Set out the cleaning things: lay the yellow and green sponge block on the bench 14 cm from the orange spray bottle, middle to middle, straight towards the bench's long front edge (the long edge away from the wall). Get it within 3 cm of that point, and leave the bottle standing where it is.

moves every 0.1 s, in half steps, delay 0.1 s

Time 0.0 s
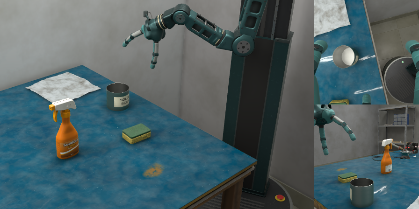C529 R492705733469589533595532503148t500416653i573542653m427542653e587685711

hold
R491504493498496500500t500506500i495497500m505497500
R476510480498490500500t500512500i490494500m510494500
R456516464496484500500t500511500i490494500m510494500
R443522451494478499500t500508500i491495500m509495500
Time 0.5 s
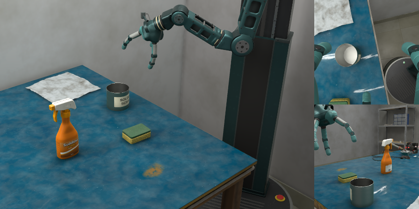C529 R489707731468590531595532507133t500425653i565537653m435537653e586685711

R440528438492474499500t500506500i491495500m509495500
R441530430490472501500t500505500i491495500m509495500
R448532421490470501500t500506500i491495500m509495500
R457532416490470501500t500507500i497498500m503498500
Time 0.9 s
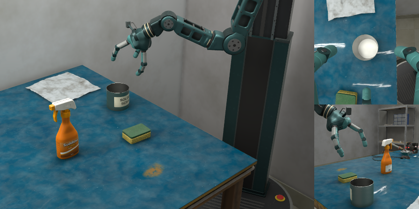C529 R476713717464591519592532523111t500433653i554531653m446531653e578683710

R469534413490470499500t500508500i497498500m503498500
R479536410490472499500t500498500i497498500m503498500
R493538408490472501500t500501500i491495499m509495499
R507540409490470501500t500502500i499500500m501500500
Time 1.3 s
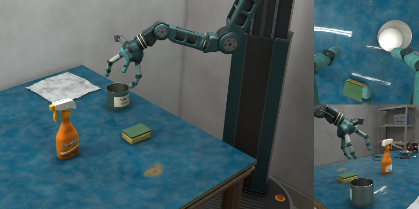C529 R469720698462592505585533540100t500438653i549528653m451528653e572681708

R522540413490470501500t500504500i499499500m501499500
R532542414490470499500t500503499i504502500m496502500
R542544421490472499500
R551544427490472499500t500501500
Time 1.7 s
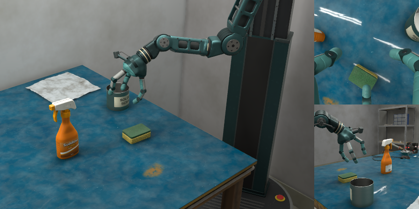C529 R474729679463592490575536555096t500442652i548528653m452528653e574682706

R556542436490472501500
R553538448492474501500
R545532463494480499500
R534524475494486499500
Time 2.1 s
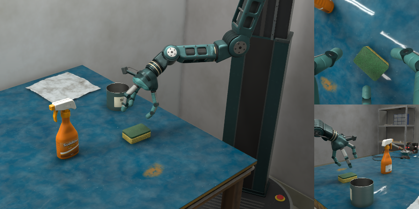C529 R485738666465591478563540566098t500443653i549529652m451529652e580683705

R521514484496492500500
hold
hold
R498502498
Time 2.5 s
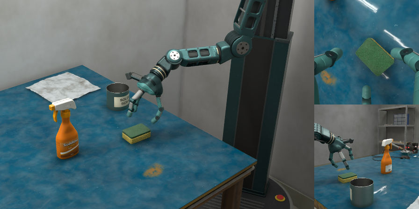C529 R489740663466591475560541568098t500443653i549529652m451529652e582684705

R487514489
R476530480
R472550479
R476564482
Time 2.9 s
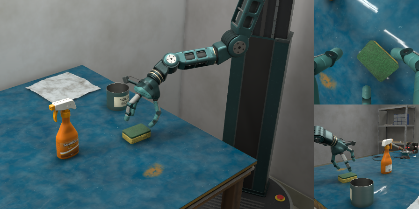C529 R487743661467591474560541568098t500443653i549529652m451529652e578683704

R485558489
R494544497500500500500t500503500i497499500m502499500
R500530500t500508500i493496500m507496500
R500518502t500511500i490494500m510494500
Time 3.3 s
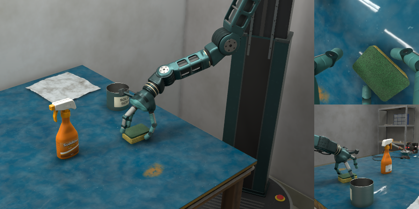C529 R483756658467591474560541568095t500445653i548528652m452528652e569680701

R500508500t500511500i490494500m510494500
Rt500512500i490494500m510494500
Rt500502500i497498500m504498500
Rt500506498i491495498m509495498
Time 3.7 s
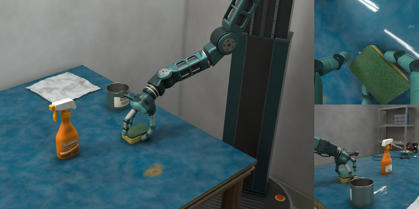C529 R483758658467591475560541568069t500459653i538522653m462522653e568679701

Rt500503500i496498500m504498500
Rt500503500i496498500m504498500
Rt500502500i495497499m505497499
Rt500501500i497499500m503498500
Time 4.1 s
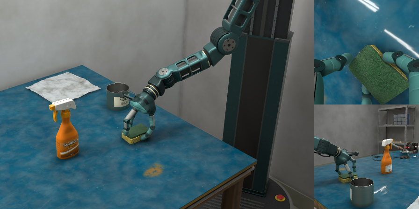C529 R483758658467591475560541568064t500462652i536521653m464521653e568679701

Rt500503499i496498499m504498499
R500492500t500507499i491495498m509495498
R500478498t500500501i499499500m501499500
R497462486t500496501i499499500m502499500
